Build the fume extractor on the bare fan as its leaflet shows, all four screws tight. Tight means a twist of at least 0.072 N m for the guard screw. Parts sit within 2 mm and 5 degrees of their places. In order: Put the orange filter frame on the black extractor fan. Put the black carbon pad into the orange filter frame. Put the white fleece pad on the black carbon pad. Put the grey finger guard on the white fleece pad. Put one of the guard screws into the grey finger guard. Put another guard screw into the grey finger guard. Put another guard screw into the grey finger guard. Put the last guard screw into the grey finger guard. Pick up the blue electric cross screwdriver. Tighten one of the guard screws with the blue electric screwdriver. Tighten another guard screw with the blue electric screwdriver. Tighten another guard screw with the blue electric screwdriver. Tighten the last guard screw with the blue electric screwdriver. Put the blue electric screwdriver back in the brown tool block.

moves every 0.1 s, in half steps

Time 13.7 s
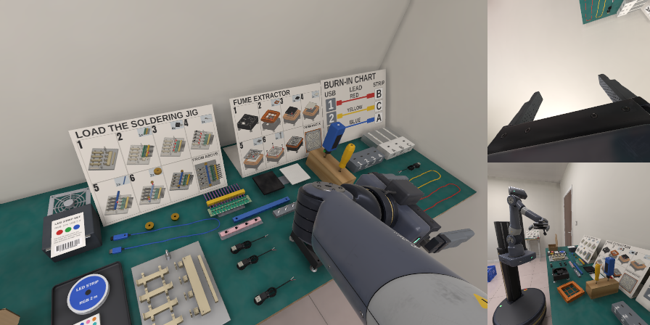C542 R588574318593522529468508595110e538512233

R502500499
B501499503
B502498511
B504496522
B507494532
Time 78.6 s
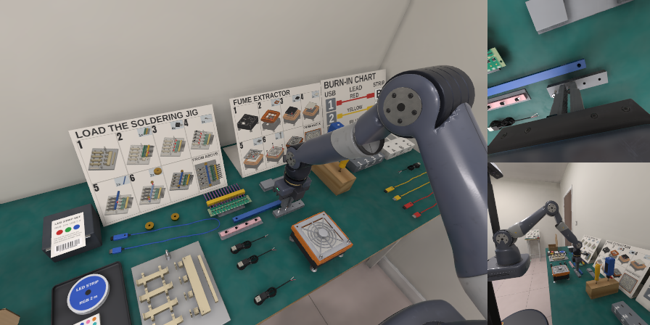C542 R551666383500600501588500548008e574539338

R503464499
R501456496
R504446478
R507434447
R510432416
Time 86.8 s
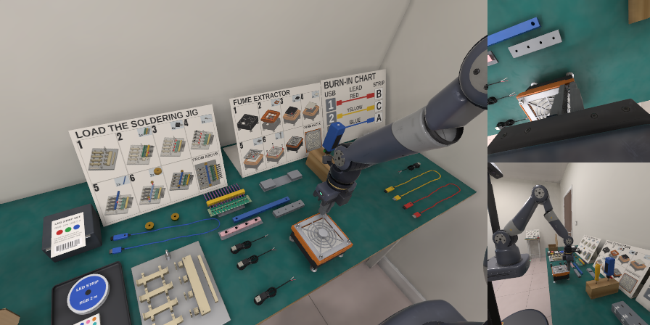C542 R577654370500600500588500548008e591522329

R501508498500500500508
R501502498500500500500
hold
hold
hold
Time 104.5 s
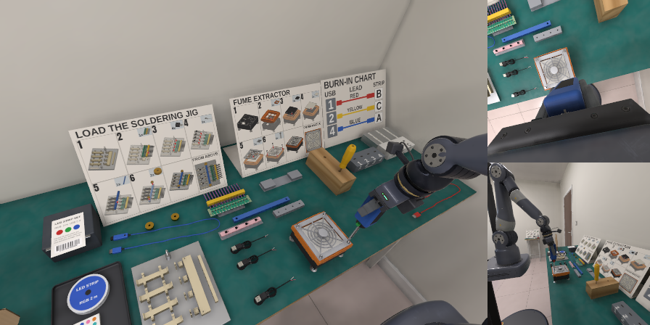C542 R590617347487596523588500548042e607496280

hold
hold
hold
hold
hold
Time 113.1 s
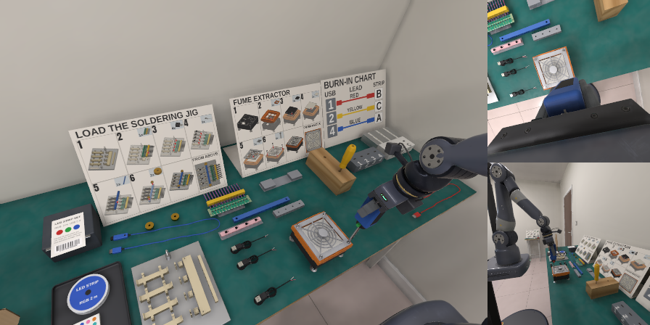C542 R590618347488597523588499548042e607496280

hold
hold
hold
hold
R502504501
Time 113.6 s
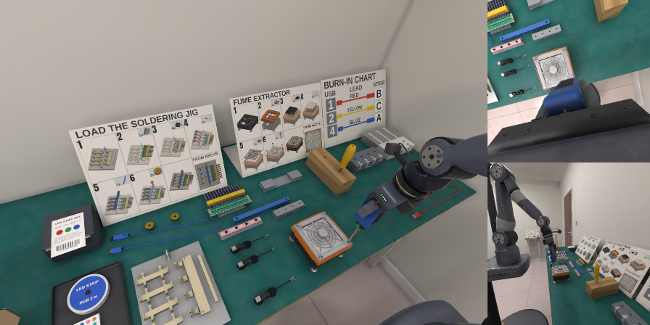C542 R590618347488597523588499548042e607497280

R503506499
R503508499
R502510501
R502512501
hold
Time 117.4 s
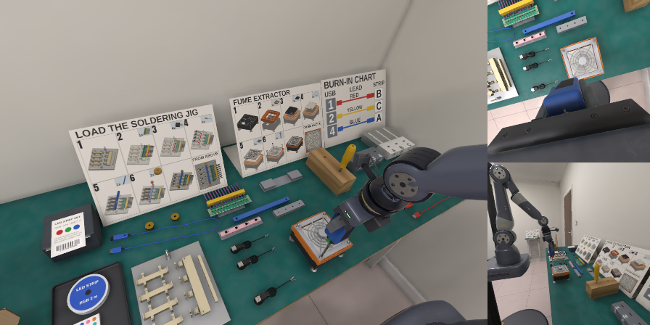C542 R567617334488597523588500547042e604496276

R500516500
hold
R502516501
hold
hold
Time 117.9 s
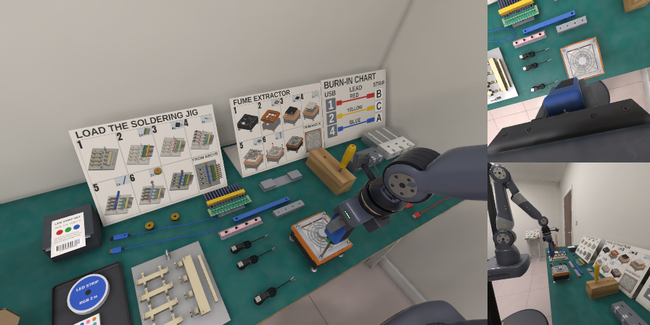C542 R566617334488597523588500547042e604496276

hold
hold
hold
hold
hold
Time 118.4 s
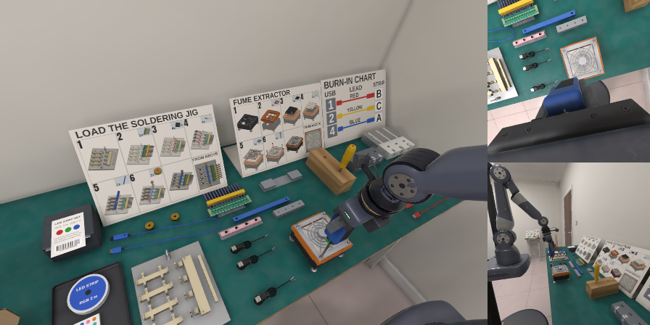C542 R566617334488597523588500547042e604496276

hold
hold
hold
R502514501
hold
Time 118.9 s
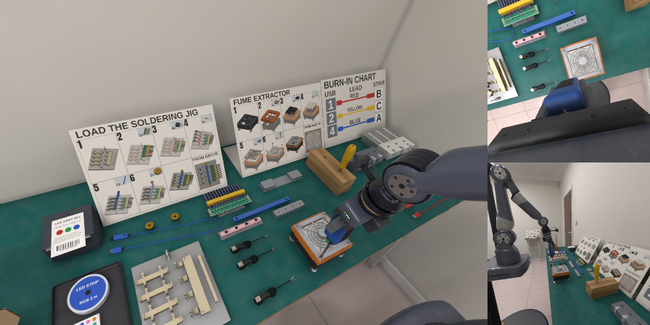C542 R566618334488597523588500547042e604496276

hold
hold
hold
hold
hold
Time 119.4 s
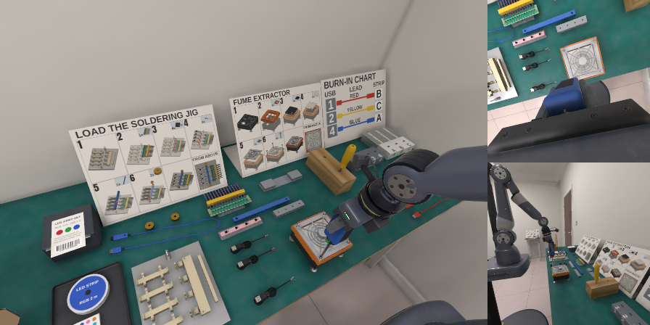C542 R567618334488597523588500547042e604496276

hold
R500512500
hold
hold
R502510501
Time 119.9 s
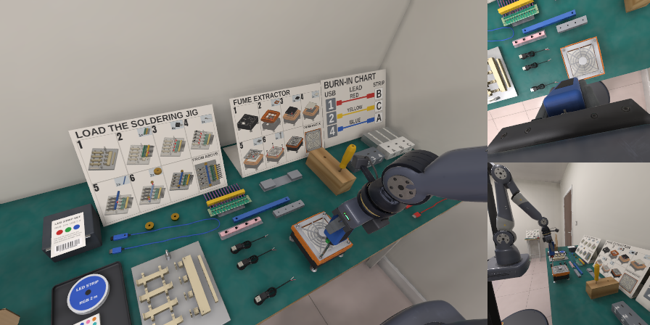C542 R566618334488597523588500548042e604496277

hold
hold
hold
hold
R502512501
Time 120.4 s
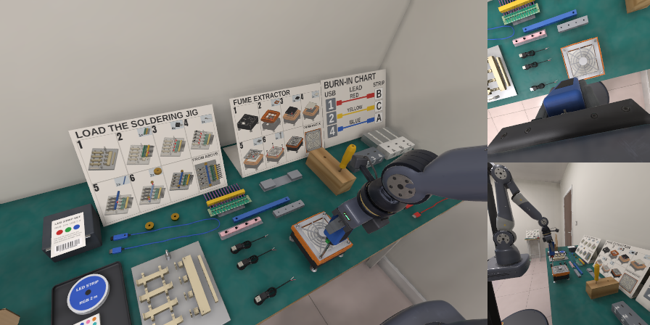C542 R566618334488597523587499549042e604496277

hold
hold
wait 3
R502506501499498502500
R502498501499492502500
R500488500
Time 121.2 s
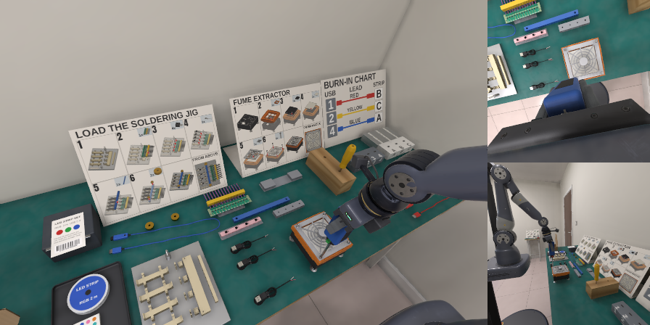C542 R566618334486597522586500552042e604496276

R500478500
R499468504
R492466514
R476470542500502500500
R460480573500504500500
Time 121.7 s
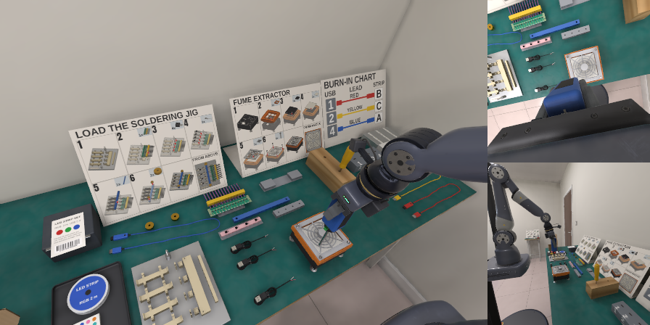C542 R563610341487597522586500551042e605496274

R450496588500506500500
R451510584500506500500
R464518561
R480520535502502501500
R492512514
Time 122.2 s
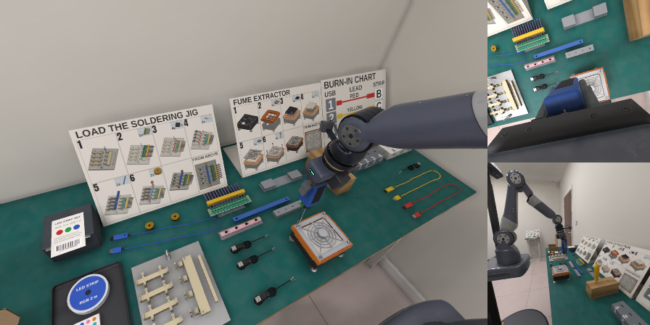C542 R553614358488597523588500548042e595500291

hold
R503498499
hold
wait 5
R505502498
R508506496
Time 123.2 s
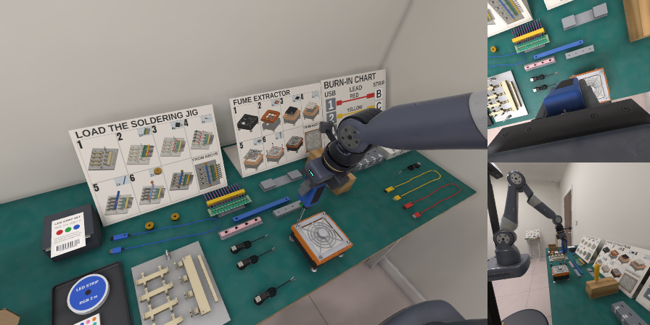C542 R553615357488597523588500548042e594500292

R505508498
R503508499
R503508499
R503508499
R501510498
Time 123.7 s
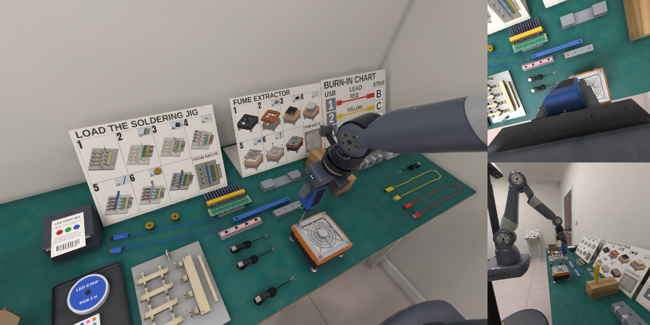C542 R554617357488597523588500548042e593501293

R501514498
hold
R500516500
hold
hold
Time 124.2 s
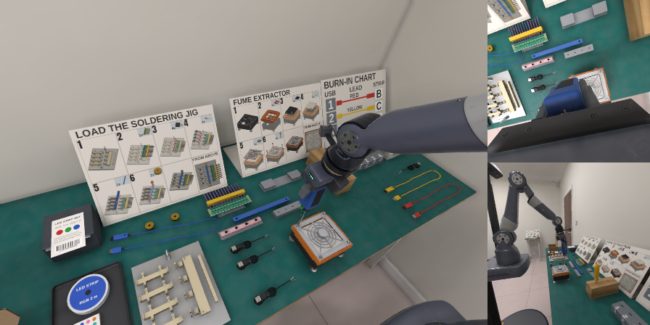C542 R554617357488597523588499548042e593501294

hold
hold
hold
hold
hold
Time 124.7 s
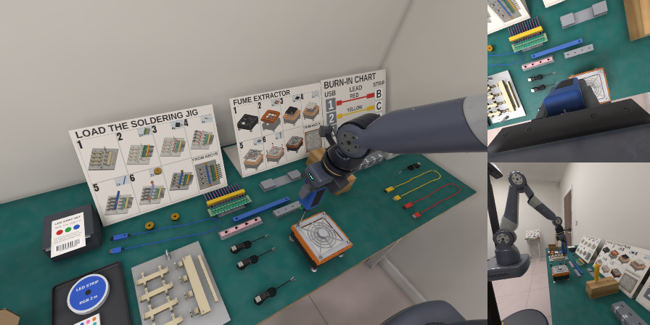C542 R554617357488597523588499548042e593501294

hold
R501514498
hold
hold
R502514501
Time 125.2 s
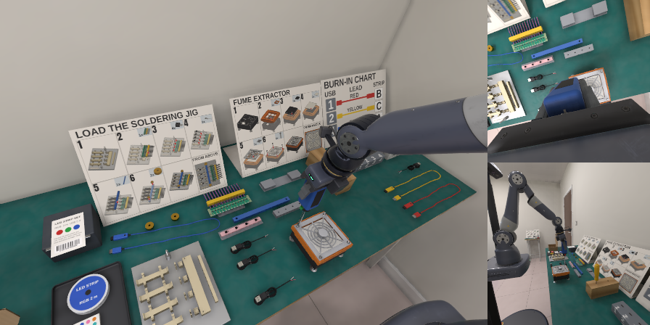C542 R554617357488597523588499548042e593501294

hold
hold
hold
hold
hold
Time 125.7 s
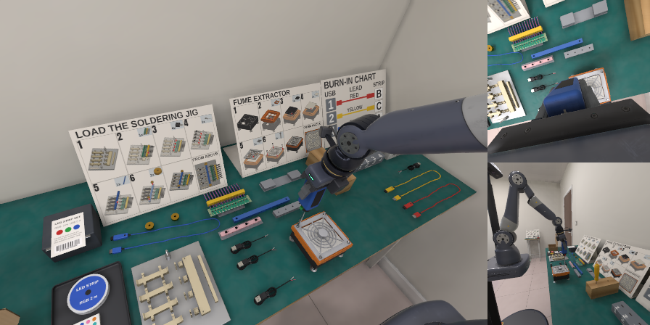C542 R554618357488597523588500548042e593501294

hold
hold
hold
hold
R502512501
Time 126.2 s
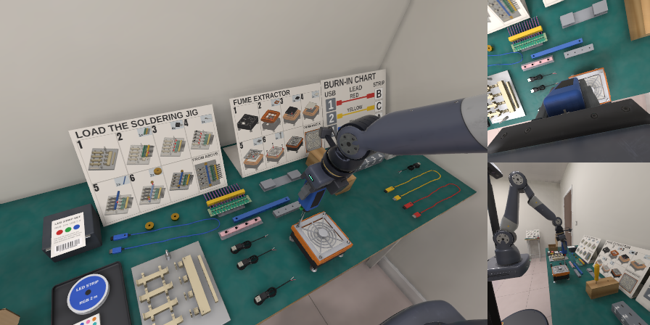C542 R554618357488597523588500548042e593501294

hold
hold
hold
hold
hold
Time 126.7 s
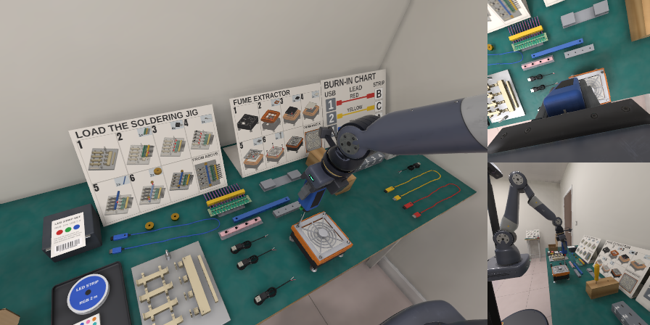C542 R554618358487597523587500549042e593501294

hold
hold
R503512499
hold
hold
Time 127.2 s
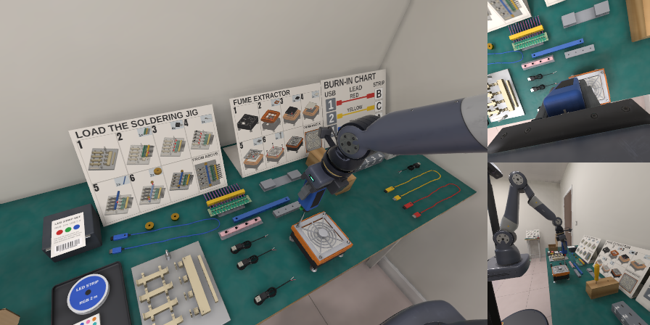C542 R554618357487597523587500550042e593501294

R503506499500498500500
R502498501500492500500
R502488501
R502478501
R504468501
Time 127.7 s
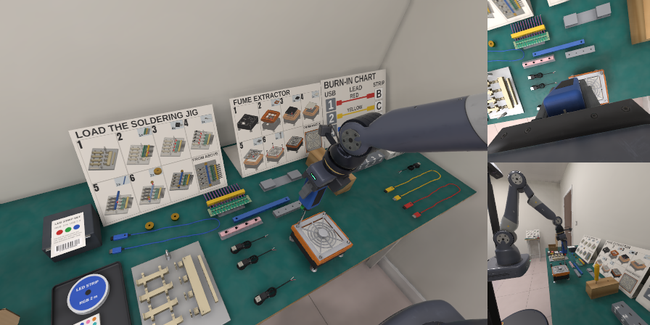C542 R554616358487597522585500552042e594500293

R513466505
R541472522500504500500
R569478539500506500500
R582494548500506500500
R584508549500506500500
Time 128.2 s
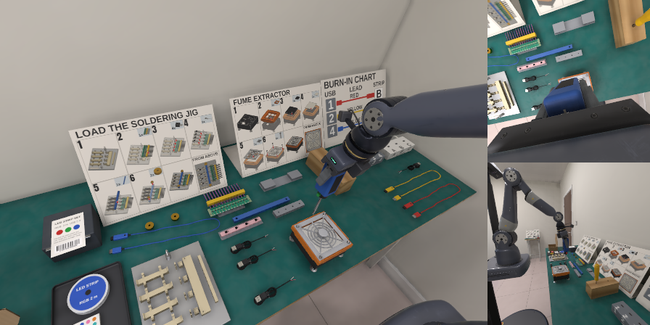C542 R567610365487597523587500550042e600499292

R564518535
R537522520500504500500
R516514508
hold
hold
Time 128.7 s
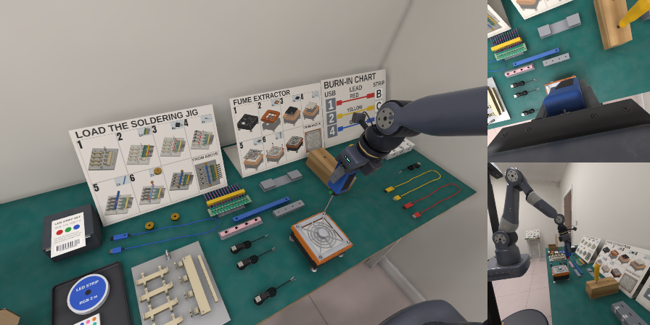C542 R577615370488597523588500547042e601501297

hold
R501498498
hold
R503502497
R508506496
R507508498
R503508499
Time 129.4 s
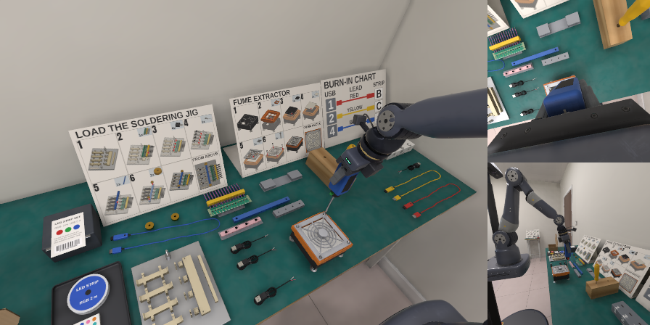C542 R577616370487597523588500547042e601501298

R501508498501500498500
R501508498
R501510498
R503514499
hold
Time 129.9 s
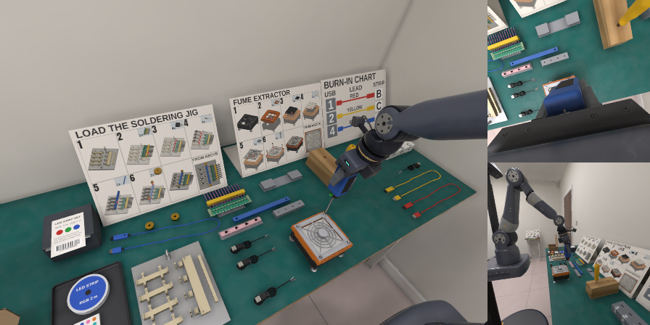C542 R577617370488597523588499547042e601501299

R503516499
hold
hold
hold
hold
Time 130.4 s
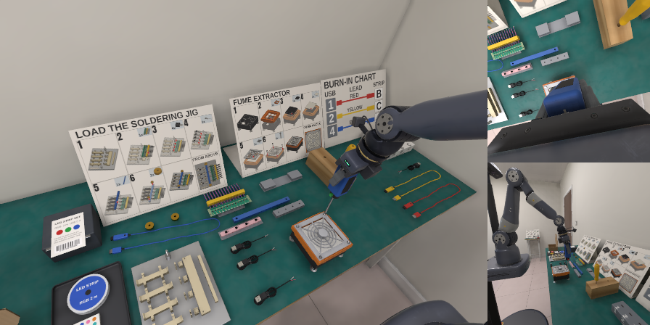C542 R577617370488597523588500547042e601501299

hold
hold
hold
hold
R501514498
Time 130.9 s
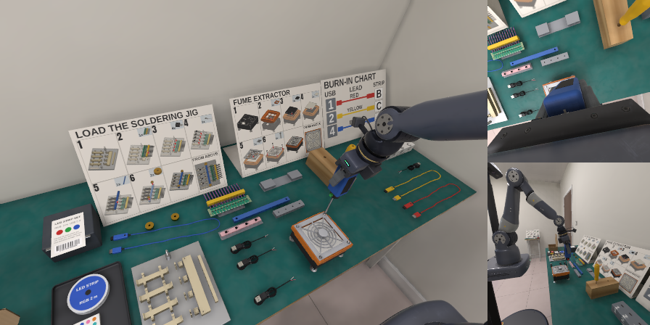C542 R577617370488597523588500547042e601501299

hold
hold
hold
hold
hold
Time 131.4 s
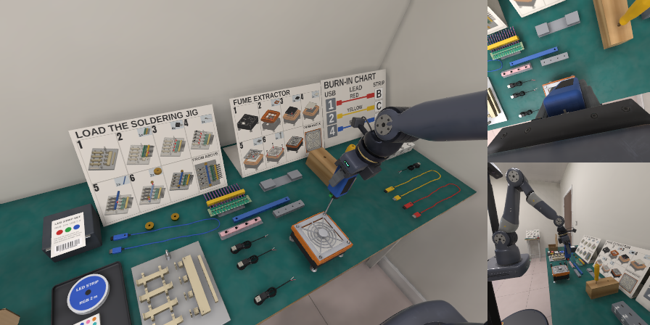C542 R577618370488597523588499547042e601501299

hold
hold
R503512499
hold
hold
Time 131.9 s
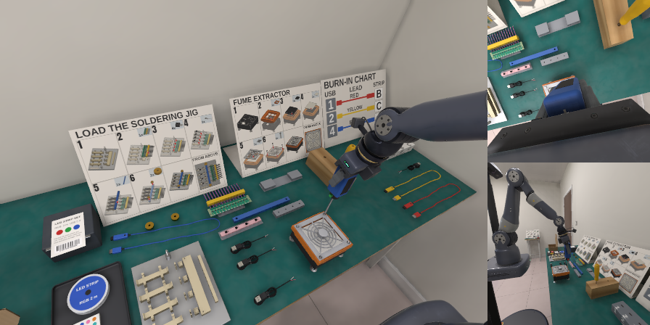C542 R577618370488597523588500547042e601501299

hold
hold
R500512500
hold
hold
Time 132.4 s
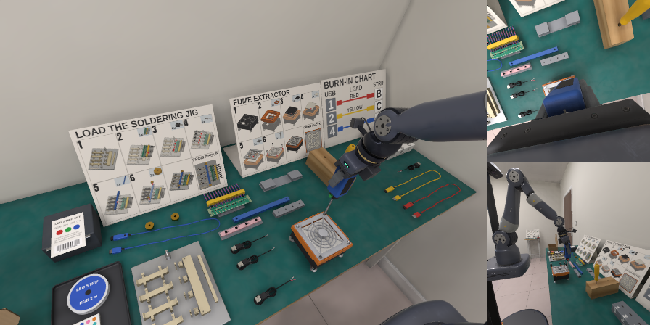C542 R577618370488597523588499548042e601502299

hold
hold
R503510499
hold
hold
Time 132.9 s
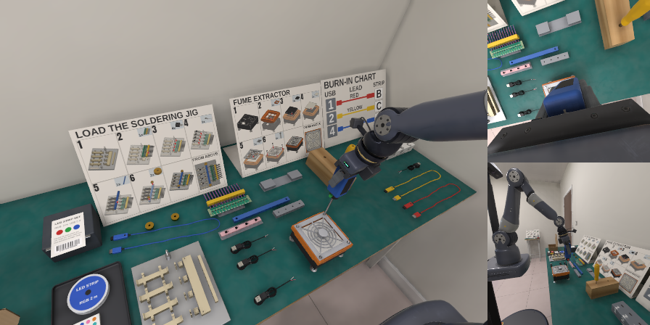C542 R577618370488597523587499549042e601502300

hold
hold
hold
R501504498500498500500
R501498498500492500500
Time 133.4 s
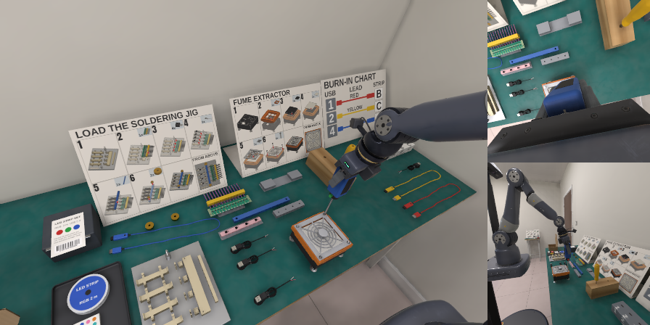C542 R577618370487597523586499551042e601502299

R501486498
R502474501
R501462509
R500458522
R502458558500502500500
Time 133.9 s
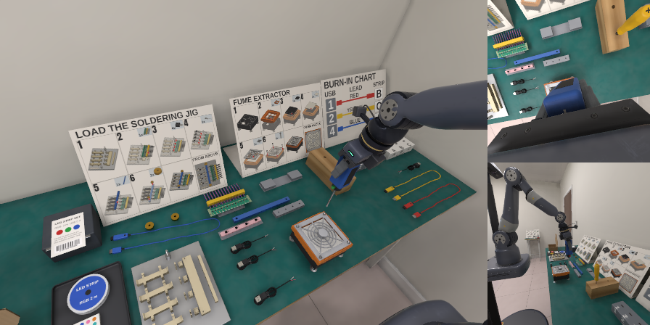C542 R577610374487597522585499552042e602500296

R502462597
R506474622500502500500
R509486625
R512494626502504501500
R517500626
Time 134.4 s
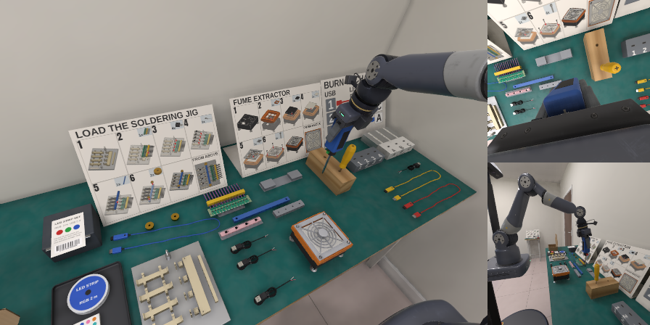C542 R580606407488597522587500550042e601510316

R523508626502504501500
R529514622
R542522616502502501500
R552528601502502501500
R547528569
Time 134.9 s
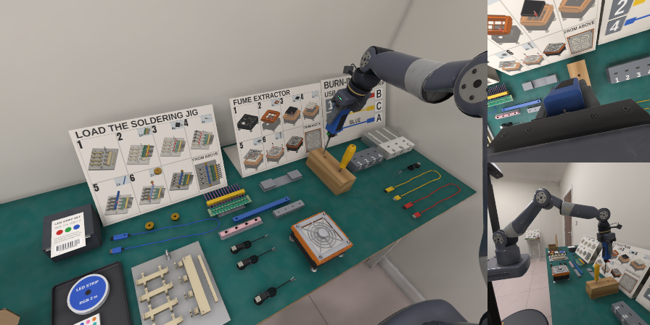C542 R591612437488597522588500548042e604532341

R533522536502502501500
R518510513
hold
hold
hold
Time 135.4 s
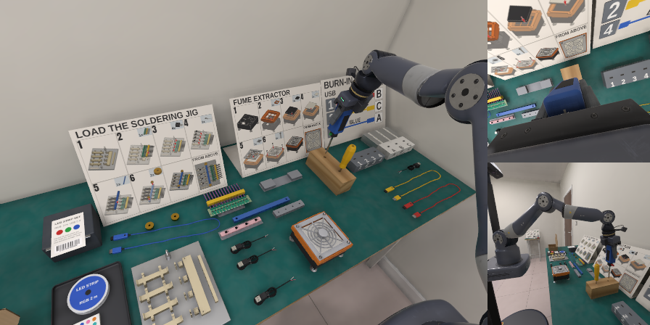C542 R594615440487597523588500547042e606537345

hold
hold
R499496497
R497496497
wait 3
R507508494
